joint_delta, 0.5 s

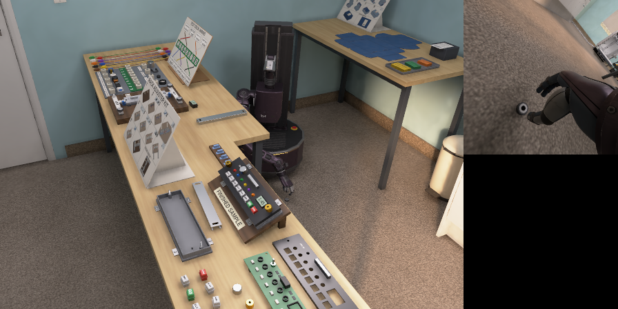R joints 62 2 -115 77 25 -41 70, 427 157 72, 0 0 -100, 71 71 0, 41, tips 13 13 104, 20 66 106, 5 66 105, -9 34 55, -18 33 50. Torso joints 31. Base. Camera 2494 57 1707, -83 -10 -55, -12 99 0

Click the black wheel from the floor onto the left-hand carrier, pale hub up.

R418462503347465585472501t500500500i500500500r500500499l500500500 B500500500
